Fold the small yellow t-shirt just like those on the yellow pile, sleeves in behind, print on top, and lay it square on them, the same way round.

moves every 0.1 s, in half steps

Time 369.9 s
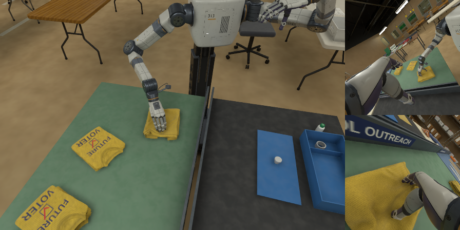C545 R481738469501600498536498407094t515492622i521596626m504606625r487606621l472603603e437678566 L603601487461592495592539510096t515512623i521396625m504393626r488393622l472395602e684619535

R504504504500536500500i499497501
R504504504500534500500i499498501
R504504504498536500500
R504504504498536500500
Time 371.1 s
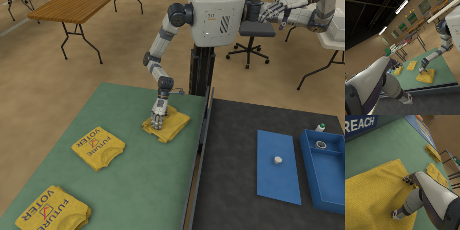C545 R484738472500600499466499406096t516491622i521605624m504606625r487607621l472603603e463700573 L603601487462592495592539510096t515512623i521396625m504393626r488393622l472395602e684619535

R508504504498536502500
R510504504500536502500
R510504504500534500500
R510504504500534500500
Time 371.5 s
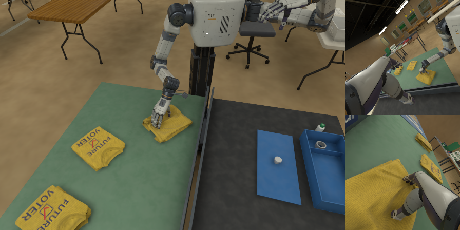C545 R485738472499600499447498415096t516491622i521606624m504606625r487607621l472603603e474705572 L603601487462592495592539510096t515512623i521396625m504393626r488393622l472395602e684619535

R510504504498536502500
R510504504498536502500
R512504504500534500500e544510485
R512504504500534500500e528506480
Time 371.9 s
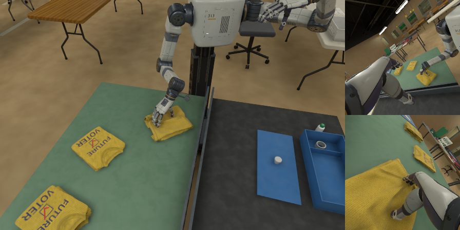C545 R487738473499600499426499432096t516492622i521606624m504606625r487607621l472603603e483708570 L603601487462592495592539510096t515512623i521396625m504393626r488393622l472395602e684619535

R512504504500536502500e518504476
R512504504500536502500e520504476
R512504504500534500500e518502476
R510504504500528500500e508500478
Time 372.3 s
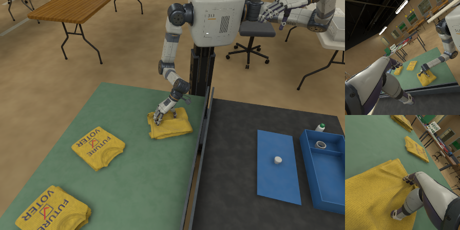C545 R489738474499600499414498450096t516492622i521606624m504606625r487607621l472603603e487709565 L603601487462592495592539510096t515512623i521396625m504393626r488393622l472395602e684619535

R508504502500522502500e508500482
R506504502500514502500e508502490
R504504500
hold
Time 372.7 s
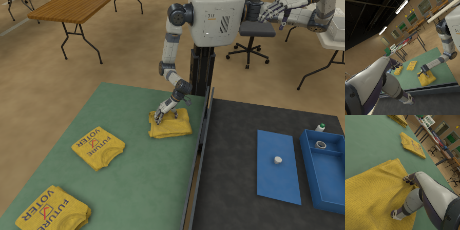C545 R490738475498600499409498459096t516492622i521606624m504606625r487607621l472603603e488709563 L603602487462592495592539510096t515512623i521396625m504393626r488393622l472395602e684619535

hold
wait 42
R500504500500504500500
R500504502500508500500
R502504504500512500500
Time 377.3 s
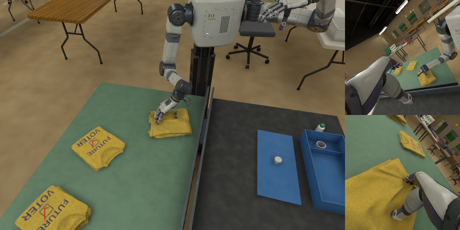C545 R490738475499600499408499462096t516492622i521606624m504606625r487607621l472603603e489709563 L603601487462592495592539510096t515512623i521396625m504393626r488393622l472395602e684619535

R502504504500516500500
R502504506500518500500
R500504508500522502500
R500504510500526502500
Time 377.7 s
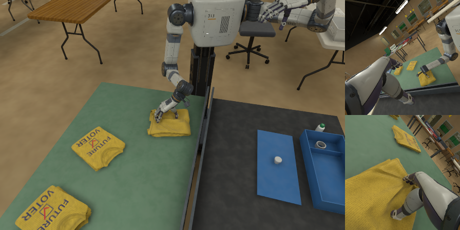C545 R490738476499600500403499474096t517492622i521606624m504606625r487607621l472603603e492710562 L603601487462592495592539510096t515512623i521396625m504393626r488393622l472395602e684619535

R502504510500528500500
R502504510500532500500
R502504512500534502500
R502504512502536502500
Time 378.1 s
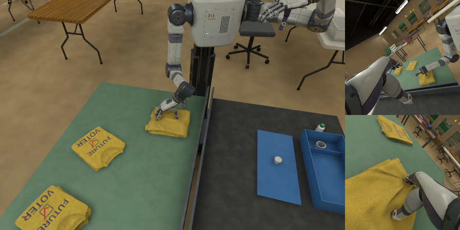C545 R491738479500600499400500496096t517492622i521606624m504606625r487607621l472603603e499710560 L603601487462592495592539510096t515512623i521396625m504393626r488393622l472395602e684619535

R502504512502536502500r500501500
R502504512500534502500m500501500
R500504512500532502500e546498491
R500504510500528500500e556496491
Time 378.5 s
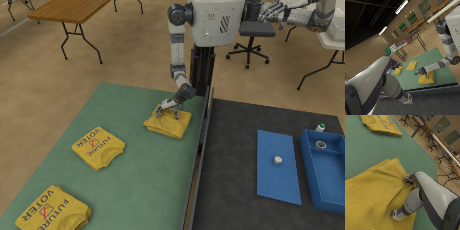C545 R491738481499600500401499516096t517491622i521606624m504607625r488607621l472603603e506710557 L603601487462592495592539510096t515512623i521396625m504393626r488393622l472395602e684619535

R500504508502526500500e556494491
R500504506502522502500e542494491
R500504506500518502500m501500500r500499501e534496493
R500504506500514502500t501501500
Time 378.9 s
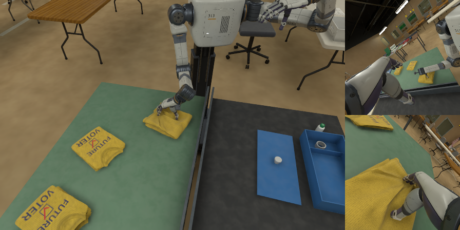C545 R491738483500600500405500532096t517491622i521606624m504607625r488607622l472603603e515709556 L603602487461592495592539510096t515512623i521396625m504393626r488393622l472395602e684619535

R500504504500510502500e522496496
R500504502
R500504500502504502500m500499501
hold
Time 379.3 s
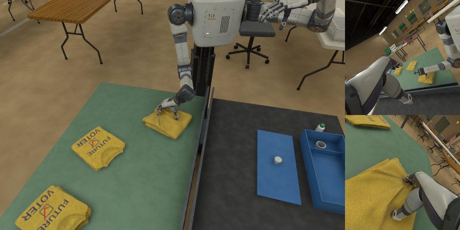C545 R491738483499600500406499535096t516491622i521606624m505607625r488607622l472603603e518708555 L603601487461592495592539510096t515512623i521396625m504393626r488393622l472395602e684619535

Rm499500500r500500499
hold
R498504500500500500500
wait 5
R500500500
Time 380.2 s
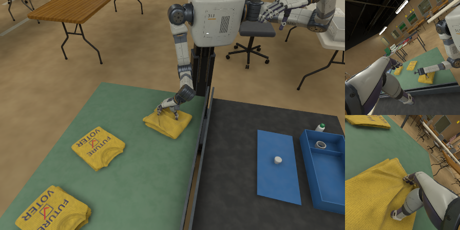C545 R491738483500600500406500535096t516491622i521606624m504606625r488607621l472603603e518708555 L603601487461592495592539510096t515512623i521396625m504393626r488393622l472395602e684619535

R500496500
R500494500e510498498
R498492500e512498498
Rt500500501
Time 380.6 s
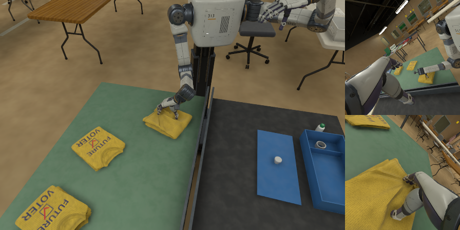C545 R491737483500600500406499535096t517492622i521606624m504606625r488607621l472603603e519708555 L603601487462592495592539510096t515512623i521396625m504393626r488393622l472395602e684619535

hold
Rt499498501
Rt498497500
Rt498497500
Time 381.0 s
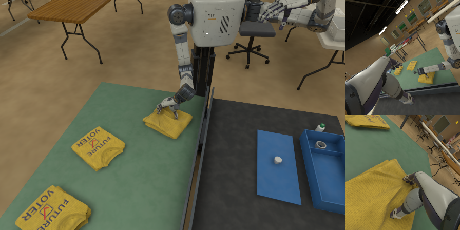C545 R491736483499600500406499535096t516490623i521606624m504606625r488607621l472603603e519708555 L603601487462592495592539510096t515512623i521396625m504393626r488393622l472395602e684619535

Rt499497499
hold
hold
Rt500501500
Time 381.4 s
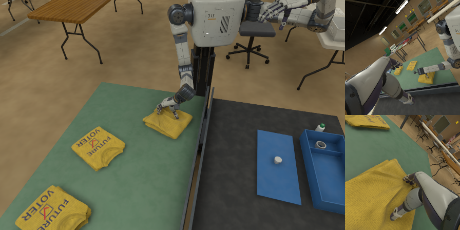C545 R491736483499600500406499535096t515487622i521606624m504606625r488607621l472603603e519708555 L603601487461592495592539510096t515512623i521396625m504393626r488393622l472395602e684619535

Rt500501501
hold
hold
Rt501500500
Rt521512503i501507497m500504500r500501500
